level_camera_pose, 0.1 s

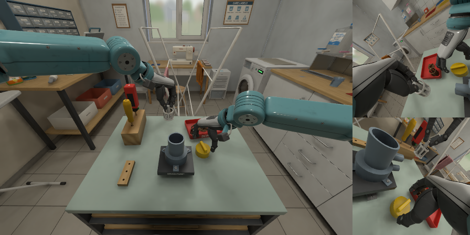R 108 358 346, 0 100 0, -57 0 82, 73, tips 15 3 124, 24 91 126, 6 91 125. L -34 233 413, 7 99 9, -66 11 -74, 4, tips 15 -37 125, 24 -58 125, 7 -55 125. Base. Head 0 35. Camera 1284, 0 57 82, 100 0 0
R527589337500600500443500582073t500500500i500500500m500500500 L492558353507599509434511426004t500500500i500500500m500500500 B500500500 E500500

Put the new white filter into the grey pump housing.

R527589337500600500442500582074m500499500 L494554341507600507423510437000t500491497i499505498m500503498
